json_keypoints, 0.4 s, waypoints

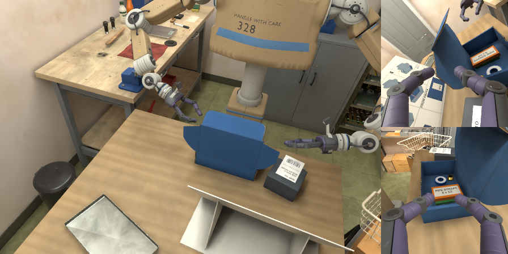R 329 -173 159, 19 91 -38, 98 -20 0, 30, tips 0 -24 146, 0 23 146. L 409 192 215, 24 -95 -18, -79 -9 -60, 29, tips 0 23 146, 0 -23 146. Base. Camera 1150 59 887, -70 -22 -68, -33 94 4
{"right": {"points": [306.6, -282.0, 204.5, 304.7, -168.2, 158.9, 353.8, -178.4, 158.9], "thumb": [0.0, -23.5, 145.7], "index": [0.0, 23.3, 146.4]}, "left": {"points": [380.2, 306.2, 236.4, 389.7, 189.4, 200.5, 429.0, 193.9, 230.3], "thumb": [0.0, 23.2, 145.5], "index": [0.0, -22.9, 146.5]}, "base": [0.0, 0.0, 0.000]}

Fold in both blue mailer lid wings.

{"right": {"points": [372.7, -325.7, 216.9, 376.1, -207.2, 185.6, 425.4, -219.5, 185.4], "thumb": [0.0, -23.5, 145.5], "index": [0.0, 23.4, 146.3]}, "left": {"points": [403.7, 305.1, 223.4, 408.9, 185.8, 195.7, 456.8, 196.8, 201.6], "thumb": [0.0, 23.3, 145.5], "index": [0.0, -22.8, 146.5]}}
